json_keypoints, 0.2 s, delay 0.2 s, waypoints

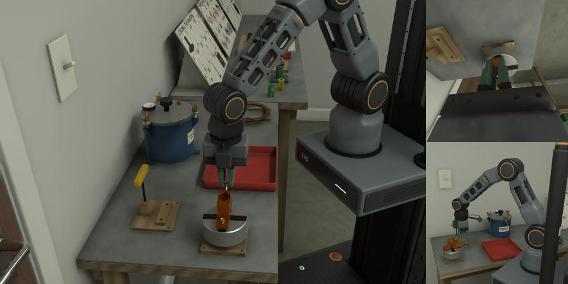R 478 90 133, 0 -1 -100, -87 50 0, 8. Base. Camera 783 845 679, -30 -82 -48, -93 36 -4
{"arm": {"points": [478.7, 90.6, 252.5, 490.7, 82.5, 132.5, 465.9, 96.6, 132.5]}, "base": [0.0, 0.0, 0.000]}

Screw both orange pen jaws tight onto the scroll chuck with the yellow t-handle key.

{"arm": {"points": [479.4, 93.5, 234.4, 488.5, 88.7, 114.4, 470.5, 98.5, 114.4]}, "base": [0.3, 0.0, -0.001]}
